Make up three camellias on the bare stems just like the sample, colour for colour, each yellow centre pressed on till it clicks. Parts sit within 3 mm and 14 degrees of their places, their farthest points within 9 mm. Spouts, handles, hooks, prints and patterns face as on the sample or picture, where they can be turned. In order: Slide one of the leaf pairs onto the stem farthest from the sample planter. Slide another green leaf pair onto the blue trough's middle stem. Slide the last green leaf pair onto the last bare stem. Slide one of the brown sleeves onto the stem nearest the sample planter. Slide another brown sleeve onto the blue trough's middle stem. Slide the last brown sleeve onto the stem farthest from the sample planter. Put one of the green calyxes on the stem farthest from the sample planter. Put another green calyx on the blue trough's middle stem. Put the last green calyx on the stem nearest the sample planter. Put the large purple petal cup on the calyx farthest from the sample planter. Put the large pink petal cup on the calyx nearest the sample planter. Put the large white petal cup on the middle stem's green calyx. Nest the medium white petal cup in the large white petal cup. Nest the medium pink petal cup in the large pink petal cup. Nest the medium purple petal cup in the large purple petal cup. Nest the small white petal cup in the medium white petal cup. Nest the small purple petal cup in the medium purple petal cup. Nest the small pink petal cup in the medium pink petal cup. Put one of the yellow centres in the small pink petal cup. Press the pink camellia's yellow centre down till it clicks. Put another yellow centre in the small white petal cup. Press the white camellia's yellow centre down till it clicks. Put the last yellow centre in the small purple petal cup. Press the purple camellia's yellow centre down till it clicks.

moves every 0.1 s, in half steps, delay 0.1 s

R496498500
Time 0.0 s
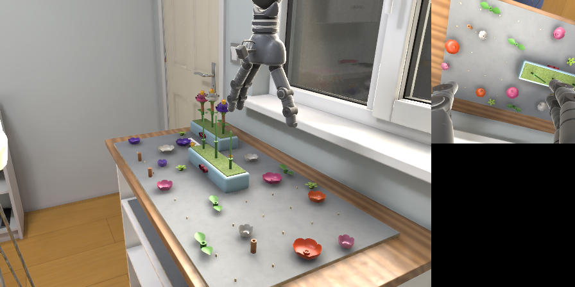C521 R531554448500600499436500577152t500408677i515590678m485590678e557430350

B500503499
B501512495
R496496502 B501524490
B502536486
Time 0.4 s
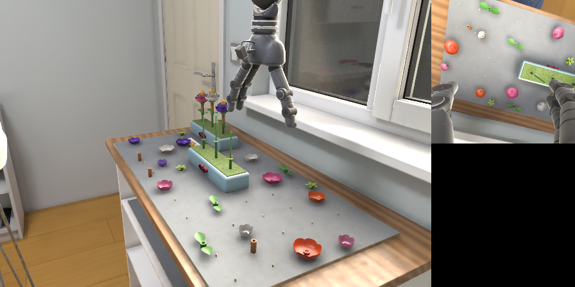C521 R530554449500600500437500578152t500408677i515590678m485590678e555430351

B502546483
B503554479
B504561476
B504564475
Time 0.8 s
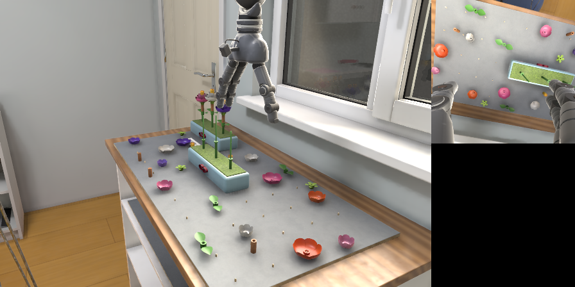C521 R520553459500600499442500582152t500408677i515590678m485590678e539430360

B504565475
B504565475
B504561477
B503555479
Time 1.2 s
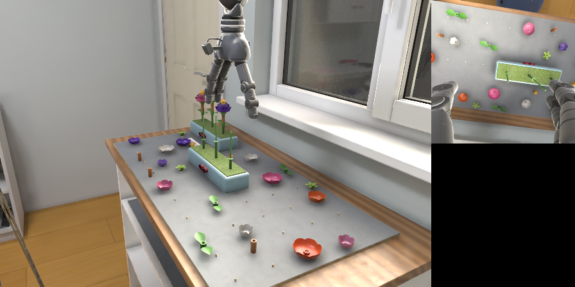C521 R512554468500600499448500585152t500408677i515590678m485590678e526430367

B502546482
B502537486
B501526490
B501514495
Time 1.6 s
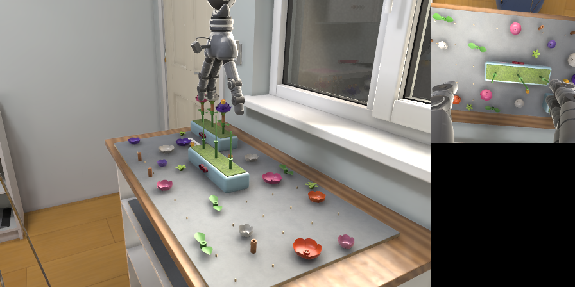C521 R506553476500600499452500588152t500408677i515590678m485590678e514430374

hold
hold
hold
hold
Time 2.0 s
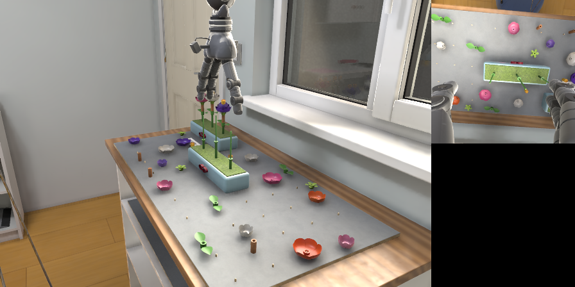C521 R506554477500600500452500588152t500408677i515590678m485590678e512430376

hold
hold
hold
hold
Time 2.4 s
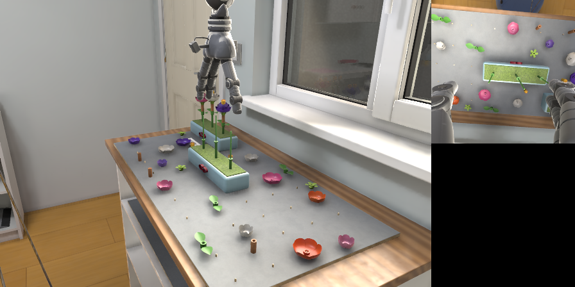C521 R506554477500600499452500588152t500408677i515590678m485590678e512430377

hold
hold
hold
hold
hold
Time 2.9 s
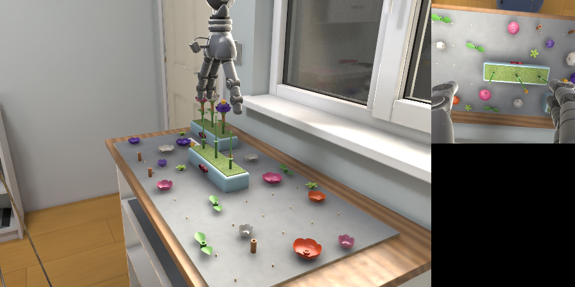C521 R506554477500600500452500588152t500408677i515590678m485590678e512430376

hold
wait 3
R494508484500488500500t500505500i500495500m500495500
R492522468500476500500t500512500i500488500m500488500
R492536458500468500500
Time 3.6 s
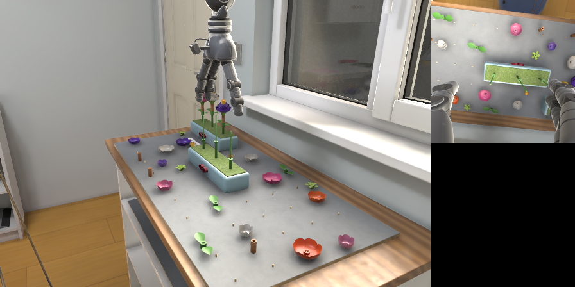C521 R506555475500600499447500585152t500411677i515587679m485587679e512430375

R494546454500464500500t500510499i500490499m500490499
R494552454500464498500t500508499i500489499m500489499e504526466
R492552458500464498500t500507500i500489500m500489500e504526468
R492552458500464500500t500506500i500488500m500488500e504530466
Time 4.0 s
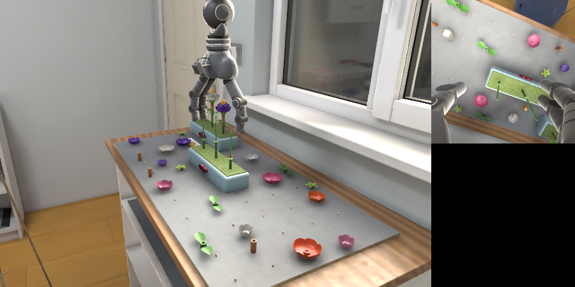C521 R505566465500600500427500568125t500424676i515572678m485572678e513435368

R492554458500464500500t500506500i500487500m500487500e502530470
R494554460500464500500t500507500i500488500m500488500
R494554460500464498500t500508500i500488500m500488500
R494554462502464498500t500508500i500488500m500488500e504546462
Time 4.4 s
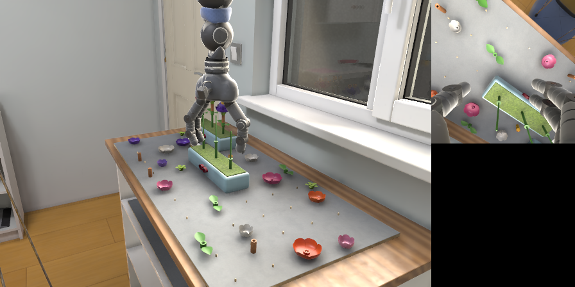C521 R504578456500600500411500546103t500432677i515558678m485558678e514441362

R492556462500464500500t500509500i500488497m500488497e506566454
R494558462500464500500t500509500i500488491m500488491e502564460
R494558462500464500500t500510500i500487485m500487485
R494556466500462498500t500510500i500488485m500488485e498548470
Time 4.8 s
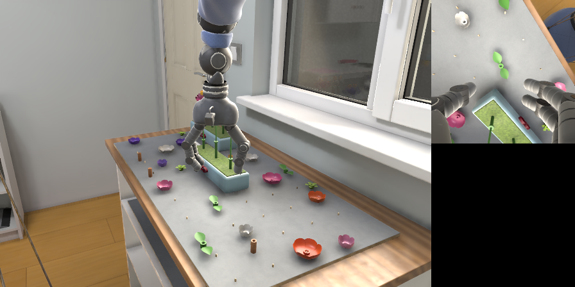C521 R503593447500600500401500516073t500444677i515540670m485540670e514454353

R494556470500464498500t500510496i500489490m500489490e498566462
R494558476500468500500t500512490i500496496m500496496
R496548484500472500500t500512485i500497499m500497499
R496528492500484498500t500513486i500497500m500497500
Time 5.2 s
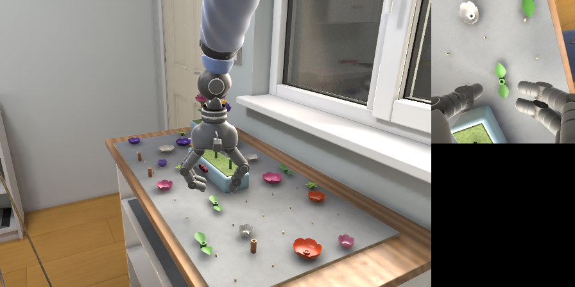C521 R502604442500600500400500494052t500457671i515531660m485531660e514463349

R498508498t500510491
R498496500500500500500t500508496
Rt500498504i500497499m500497499
Rt500506500i500490496m500490496
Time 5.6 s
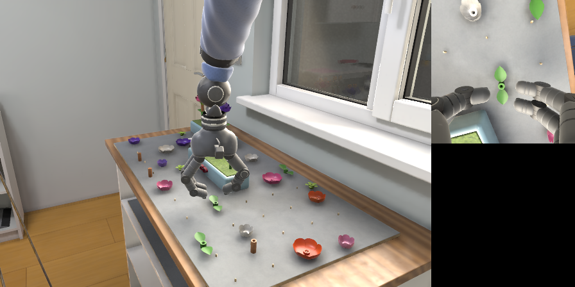C521 R502606441500600500401500489037t500469659i515528660m485528660e514465349

Rt500500499i500499500m500499500
Rt500504497i500502501m500502501
R496496502
hold
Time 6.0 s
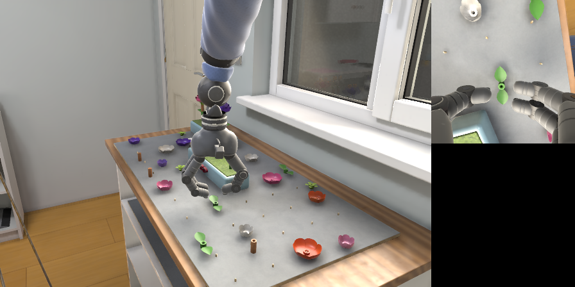C521 R502606441500600500401500489033t500471659i515527660m485527660e514465349

R496496502
R496496502
hold
hold
R496508502500488500500t500502499i500499499m500499499
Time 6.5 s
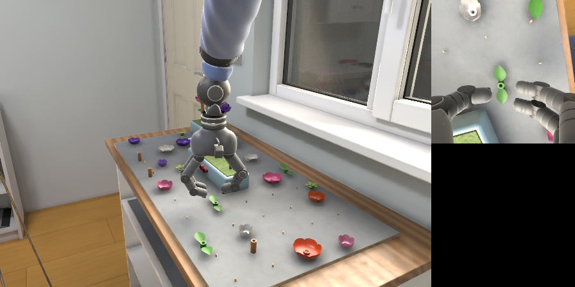C521 R502606441500600500401500489034t500471659i515527660m485527660e514465349

R496520504500478500500t500507497i500494498m500494498
R496532502500480500500t500503499i500498499m500498499
R496538502502486498500t500507497i500493498m500493498
R496536502t500497502i500501501m500501501
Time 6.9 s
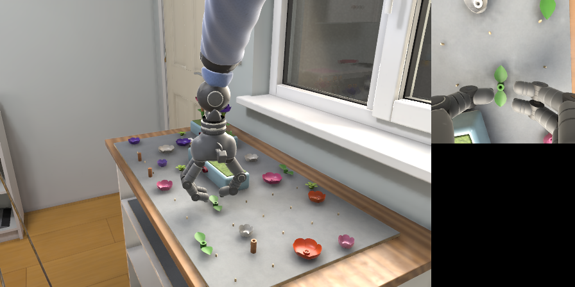C521 R502610441500600500402500478026t500476657i515524659m485524659e515468351

R498528500500498500500
R498514500
Ri500502501m500502501
hold
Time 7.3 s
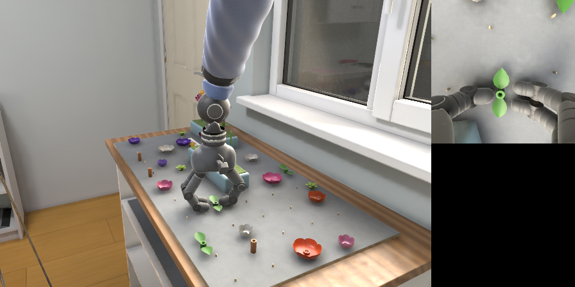C521 R502616442500600500403500475027t500475657i515524659m485524659e515471351

Ri500503502m500503502
Rt500497502
R496498502i500504502
R496494502i500504503m500504502
Rt500497502
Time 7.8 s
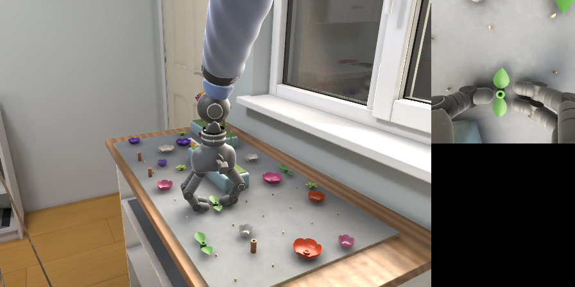C521 R502616442500600500403500475029t500473658i515525660m485525660e515471351

hold
Rt500499500m500501500
Rt500500499i500502501m500499500
Rt500506499i500496500m500495499
Ri500495500m500494500
R498498500t500505500i500494500m500494500
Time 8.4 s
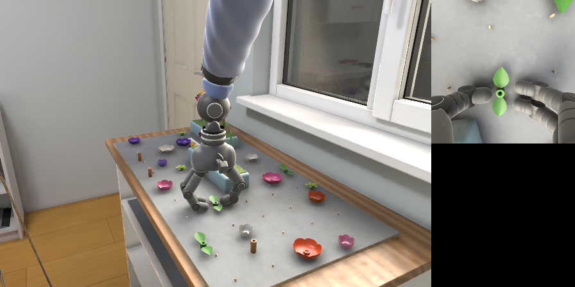C521 R502615442500600500403500475031t500473659i515526661m485526661e515471351

Rt500503500i500494500m500495500
Rt500502500i500494500m500495500
Rt500502500i500494500m500495500
Rt500503500i500494500m500495500
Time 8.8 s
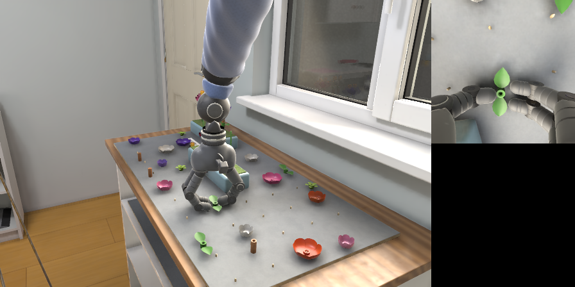C521 R502616442500600500403500475018t500478659i515519660m485519660e515471351

Rt500504500i500494500m500495500
Rt500499500i500499500m500499500
Rt500501498i500498498m500499498
R498496500t500502498m500498498e500498500
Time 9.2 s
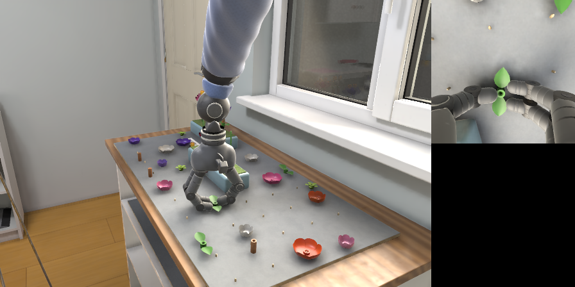C521 R502615442500600500403500475014t500479659i515515661m485516661e515471351

R498484500i500498498e500490500
R498464504t500504499i500497499m500497500e498482496
R502440516500496498500e498470498
R506424528500492500500t500503499m500498500e500456506
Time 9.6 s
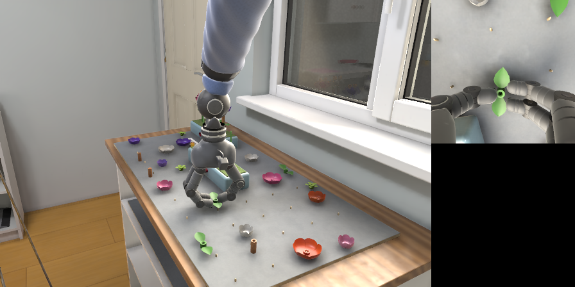C521 R502612442500600500403500475013t500479658i515515660m485515660e515468351

R512410540500490500500e500446518
R516408548500488500500t500502499i500498499e500446526
R516410550498488500500
R518406552498488500500t500503499i500497499m500498499
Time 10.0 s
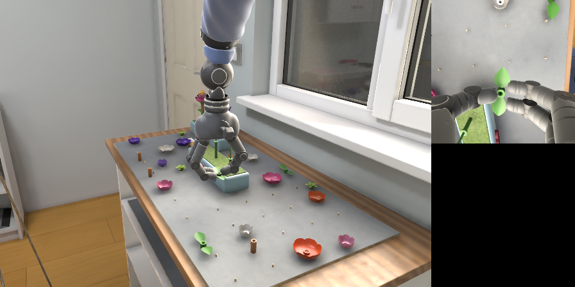C521 R505592451500600501406500467013t500480659i515515660m485515660e515454356

R516410554500488500500
R518414556500488500500t500503498e498452534
R520420562500488500500e498454546
R520436562498490500500t500502499i500498499e498460554
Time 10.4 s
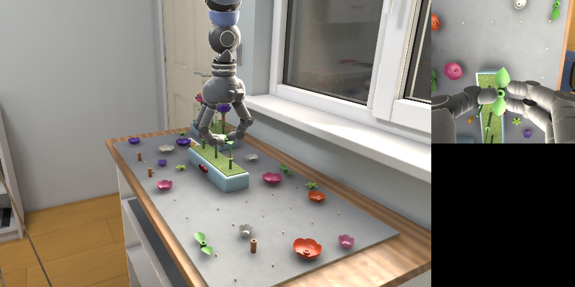C521 R509576461500600501408500460013t500480659i515515660m485515660e514446362

R514478546498492500500e502488544
R508512528500494498500
R502522510
hold
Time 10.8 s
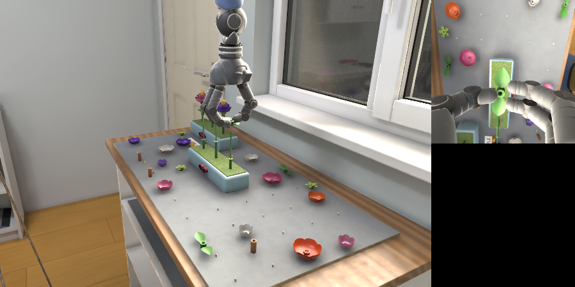C521 R513570471500600500411500454013t500479659i515515660m485515660e515442371

hold
hold
hold
hold
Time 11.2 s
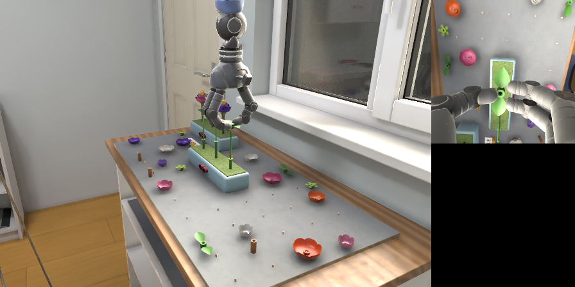C521 R513571471500600500411500454013t500479659i515515660m485515660e515443372

R494500504504494498500
R490504506506490496500
R492510504504492496500
R496518502
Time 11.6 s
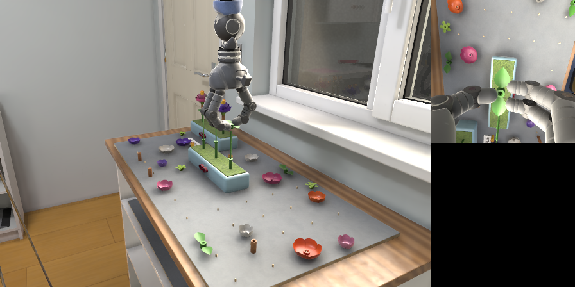C521 R512572472502600503413503450013t500479659i515515660m485515660e515444371

R496532502
R496548500
R498564500t500503499i500498499m500498499e508540510
R498574500i500498499m500498499e508544512
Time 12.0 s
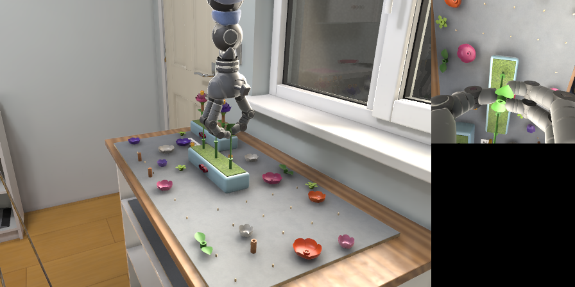C521 R512581472502600503414503450009t500481658i515513659m485513660e516450373

R498562500t500503501i500498501m500497501
R496544500t500504501i500496501m500496501
R496522500t500504501m500496501
Rt500505500i500495500m500496500
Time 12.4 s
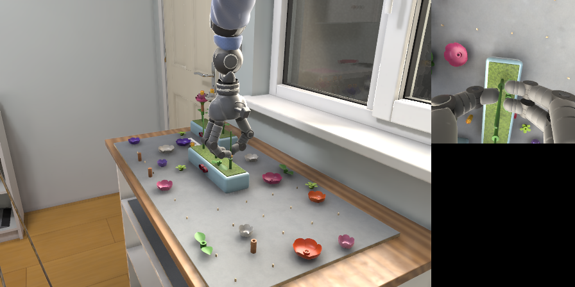C521 R512593472502600503414503450004t500484658i515511660m485511660e517456374

Rt500501499i500500499m500499499
Rt500502498i500500499m500499498
hold
R498498500t500504498i500498499m500498499
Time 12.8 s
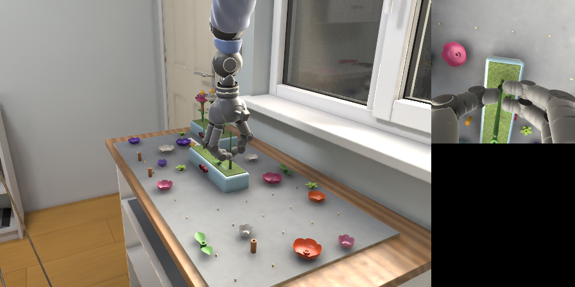C521 R512594472502600503414504449000t500486658i515508659m485508659e517456375

Ri500498500m500498500
Rt500503499
R496496500
Ri500499500
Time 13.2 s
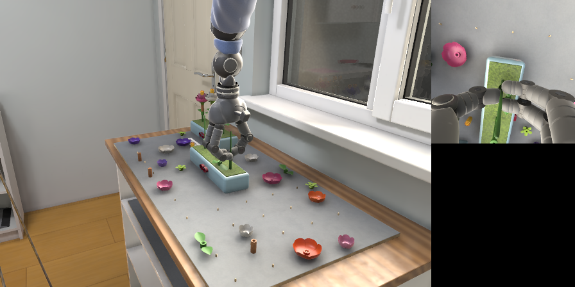C521 R512594472502600503414504449000t500487658i515507659m485506659e517457375

Rt500503499
Rt500500502i500502502m500502503
Rt500489511i500516513m500518514
Rt500458523i500548523m500546524
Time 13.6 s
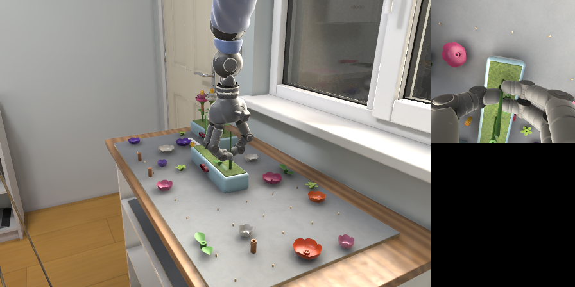C521 R512594472502600503414504449000t500487659i515507660m485507660e517456375

Rt500436520i500570519m500569518
Rt500436509i500567516m500561507
Rt500457497i500541499m500539498
Rt500479495i500519496m500518496
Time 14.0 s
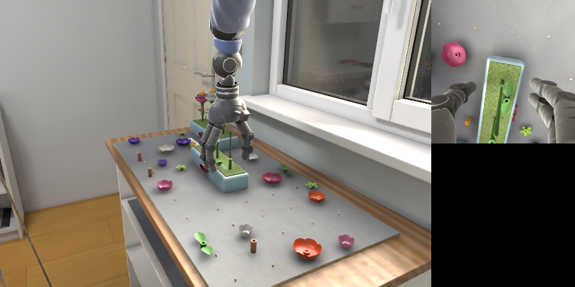C521 R512594472502600503414503449115t500430682i515567683m485568683e517457375

Rt500491497i500514496m500512497
hold
hold
Rt500498500
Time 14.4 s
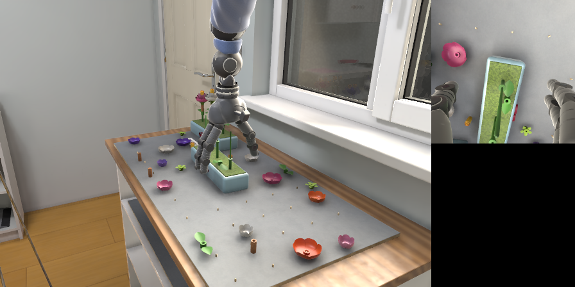C521 R512594472502600503414504450152t500409677i515589678m485590678e517457374

R498496502500500502500t500506500i500495500m500495500
R498492500506504510500t500513500i500488500m500488500
R498486500510510516500t500512500i500488500e500510458
R498486500512512520500t500510499i500489499m500490499e498512454
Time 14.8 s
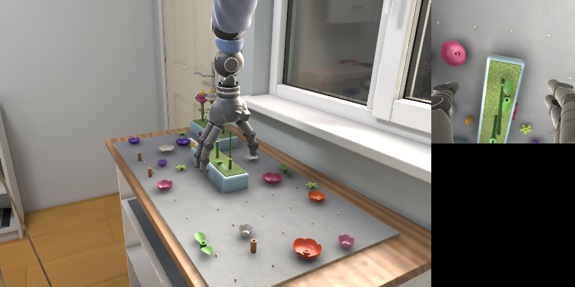C521 R512594472499600504413502450148t500414677i515584679m485585679e517457372

R498486504512510520500t500507499i500489499m500490499
R494492504514510520500t500506500i500489500m500489500
R498486506514512520500t500506500i500488500m500488500
R494490506514510520500t500506500i500487500m500488500
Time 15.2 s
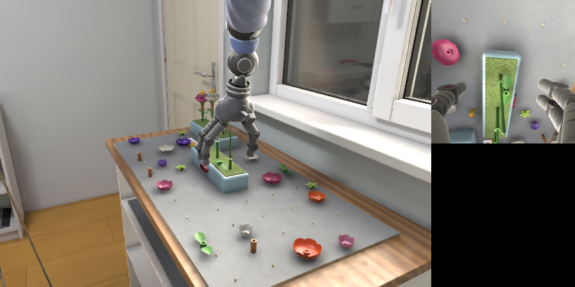C521 R511591473484598515409492459120t500426677i515568678m485570678e516461361

R492490506514510520500t500507500i500488500m500488500
R492494506516512520500t500508500i500488500m500488500
R494494508516512520500t500508500i500488500m500488500
R492498508516510518500t500509500i500488500m500488500
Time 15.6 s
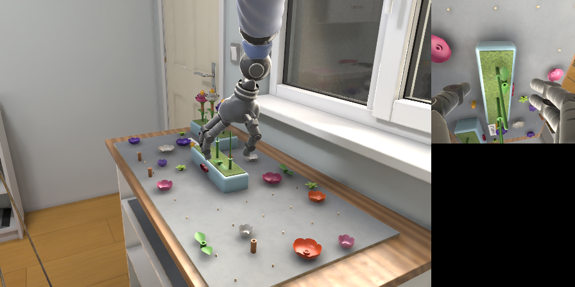C521 R510590474473593525408483464101t500433677i515556678m485557678e515465354

R490498508516510518500t500509500i500488500m500488500
R492502506516510518500t500510500i500488500m500488500
R492504506518512518500t500510500i500488500m500488500
R492506506518512518500t500510500i500488500m500488500
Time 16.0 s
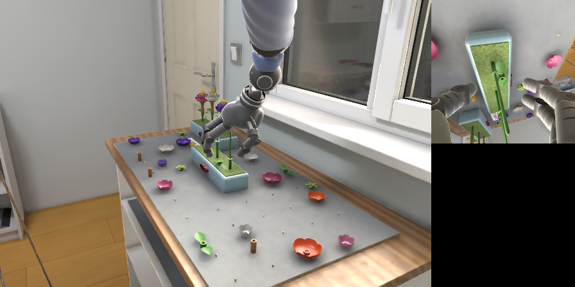C521 R509590476463585538409474469076t500444677i515542678m485543678e514472346

R494506504518510516500t500512500i500488500m500488500
R494508504520510516500t500512500i500488500m500488500e486542462
R494512502520512516500t500512500i500488500m500488500e486542464
R496512500520512516500t500512500i500495500m500494500
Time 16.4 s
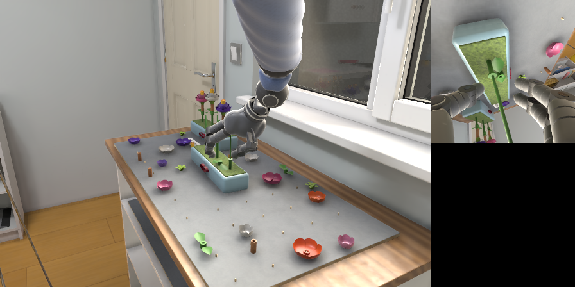C521 R507592478456572553410466472045t500459677i515526678m485528678e510483335

R498510498518510514500t500512500i500495500m500495500
R498508498510506508500t500512500m500496500
Rt500502500i500499500m500499500
Rt500511496i500490497m500489497
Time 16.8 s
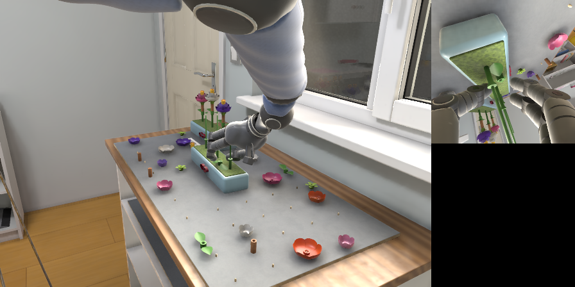C521 R508594477454563562412461474025t500473677i515520678m485521678e508488331

Rt500504500i500499500m500499500
Rt500513496i500491497m500491497
R496498500t500524490i500483493m500482493
R494504502502502500500t500501500i500501500m500499500
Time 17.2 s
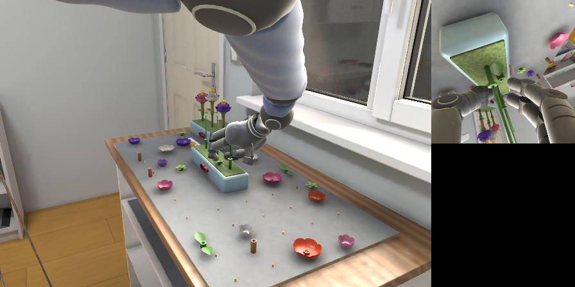C521 R508594478454563562412461474010t500482674i515514676m485515676e508488331

R494512502t500493504i500509503m500508503
R494518502
R496516502t500493503
hold
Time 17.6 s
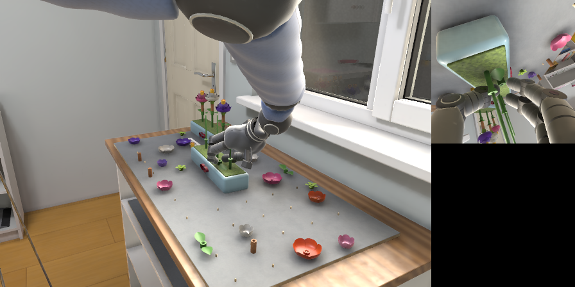C521 R507597478454563563412461475013t500481676i515517677m485517677e507490331

R496506500
Rt500494502
Rt500493503
Rt500492503
R496502500t500491503
R496500502t500490504
R496500502t500490504
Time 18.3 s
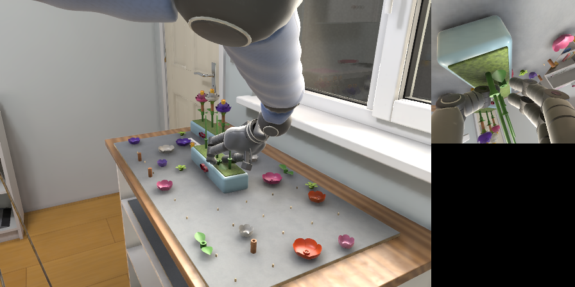C521 R507597478454562563411461474014t500483675i515519678m485519678e507491331

Rt500490504
Rt500490504
Rt500489503
Rt500489503
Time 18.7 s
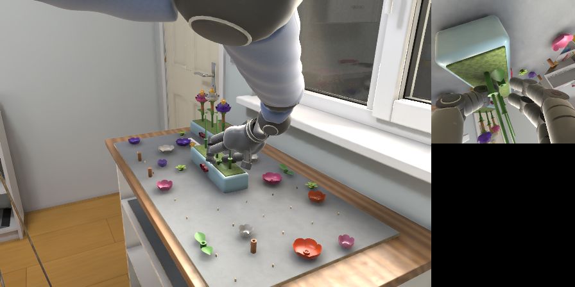C521 R507597478454563563411461474016t500481676i515519678m485519678e507490331

Rt500489503
Rt500494503i500499500m500498500
Rt500502501i500495500m500495500
Rt500504500
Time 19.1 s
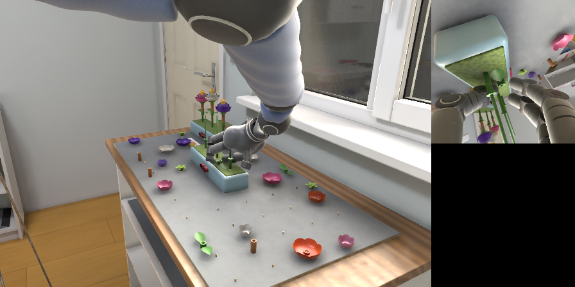C521 R507597478454562563411461474016t500480676i515519678m485519678e507490331

Rt500505500i500495500m500495500
Rt500505500i500495500m500495500
Rt500499501i500499500m500495500
Rm500495500
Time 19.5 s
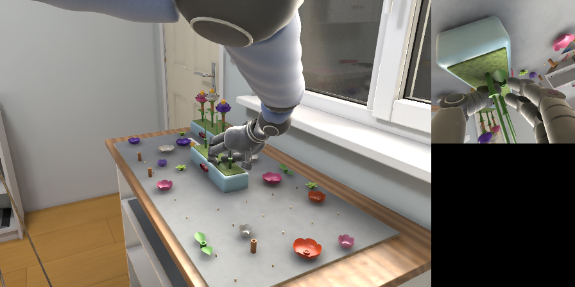C521 R507597478454563563411461474006t500486676i515515679m485513678e507491331

Ri500500499m500495500
Rt500503499i500496499m500499499
R496496502
R494488502
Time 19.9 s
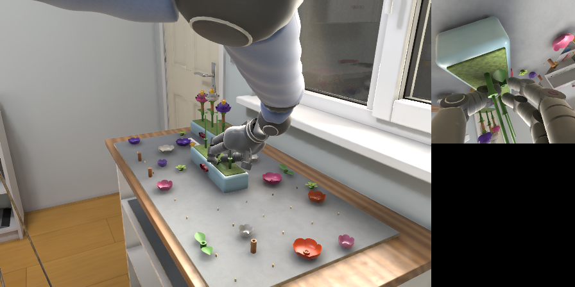C521 R507597478454563563411461475003t500486676i515515678m485508678e508490331

R492474506
R490460510
R492446510
R494436504
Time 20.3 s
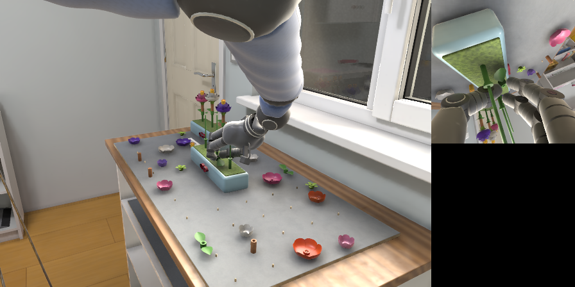C521 R506593479454563563411461475002t500487676i515515679m485509677e507489331

R496428500e498468486
R498422500e500464488
R498424500e498468488
R496428502e498470490
